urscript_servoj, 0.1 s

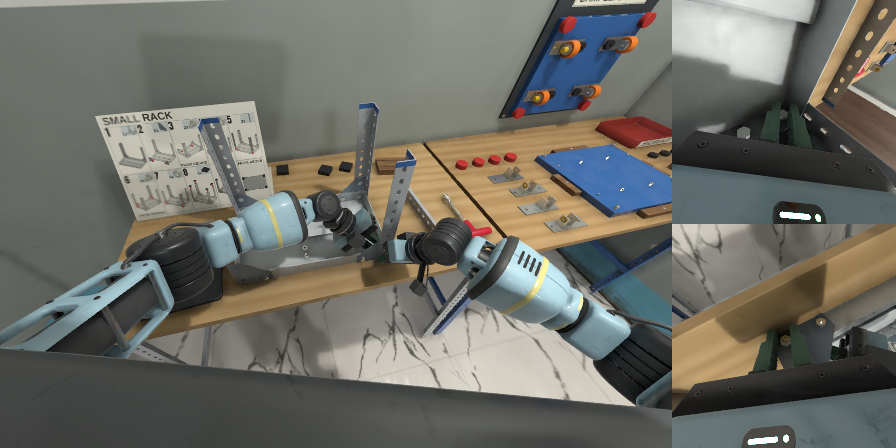R joints 60 34 -62 99 52 -62 43, 512 -96 21, 32 41 -85, -27 90 34, 18. L joints 78 9 -80 57 106 -49 -142, 545 -79 25, -3 -73 -68, 20 -67 72, 12. Torso joints 477. Base. Head 5 49. Camera 142 6 575, 66 5 -75, 8 -100 0
servoj([1.0526, 0.5969, -1.0779, 1.7333, 0.9045, -1.0825, 0.7425]) # right
rq_move(213) # right
servoj([1.3630, 0.1641, -1.4048, 0.9924, 1.8532, -0.8591, -2.4708]) # left
rq_move(228) # left
set_torso([0.477])
set_base([0.000, 0.000, 0.0000])
set_head([0.0807, 0.8502])

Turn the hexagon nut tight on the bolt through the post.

servoj([1.1663, 0.4607, -1.2618, 1.7536, 0.5579, -1.4293, 0.8798]) # right
rq_move(192) # right
servoj([1.3607, 0.1660, -1.4023, 0.9934, 1.8572, -0.8617, -2.4743]) # left
rq_move(255) # left
set_base([0.000, 0.000, -0.0001])
set_head([0.0818, 0.8502])
